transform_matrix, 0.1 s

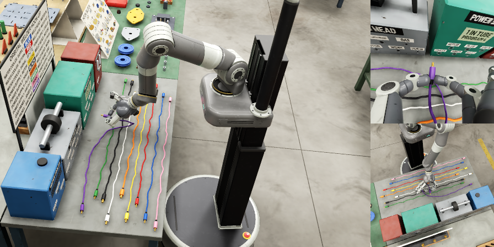R 582 -94 132, 65 -26 -71, -22 -96 16, 7, tips 0 -17 157, 30 126 156, 0 14 161, -30 126 155. Base. Camera 465 1417 1490, -13 -73 -67, -99 8 9
matrix: 0.729 -0.219 0.648 0.582 -0.056 -0.963 -0.263 -0.094 0.682 0.155 -0.715 0.132; gripper: 0.007; thumb: 0.000 -0.017 0.157; index: 0.030 0.126 0.156; middle: 0.000 0.014 0.161; ring: -0.030 0.126 0.155
base: 0.000 0.000 0.000

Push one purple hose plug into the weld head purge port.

matrix: 0.779 -0.140 0.611 0.611 -0.024 -0.981 -0.195 -0.074 0.627 0.137 -0.767 0.092; gripper: 0.000; thumb: 0.000 -0.001 0.148; middle: 0.000 -0.013 0.142
